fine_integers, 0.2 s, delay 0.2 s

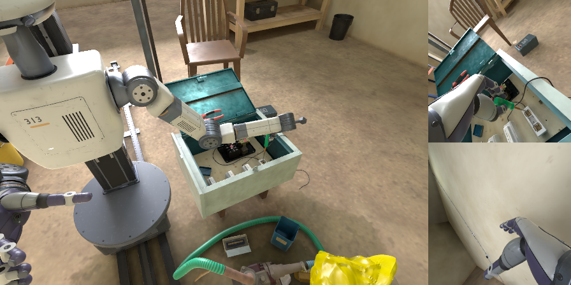R 498 53 921, 46 89 1, 80 -43 41, 96, tips 15 -12 123, 21 106 124, 4 106 125, -13 107 122, -28 104 102. L 74 758 414, -4 -5 -100, 99 -13 -4, 11, tips 16 -34 124, 24 -59 125, 7 -62 125, -10 -41 61, -21 -40 55. Base. Camera 702 202 1200, -65 27 -71, 40 92 -2
49830,5330,92093,-14045,-13242,-18494,9600,1494,-1203,12307,2111,10564,12424,395,10632,12533,-1255,10667,12163,-2813,10436,10223,7417,75809,41404,23541,20678,-993,1139,1593,-3389,12435,2401,-5876,12497,658,-6179,12541,-951,-4076,6087,-2099,-3969,5494,0,0,0

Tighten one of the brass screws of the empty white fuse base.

49836,5327,92095,-14050,-13240,-18490,9600,1492,-1200,12307,2112,10562,12425,393,10631,12533,-1256,10666,12164,-2814,10435,10224,7445,75661,40283,23192,20897,-1155,0,1607,-3743,12351,2384,-5798,12473,645,-5881,12436,-958,-4085,6072,-2065,-3972,5486,-1,-1,0
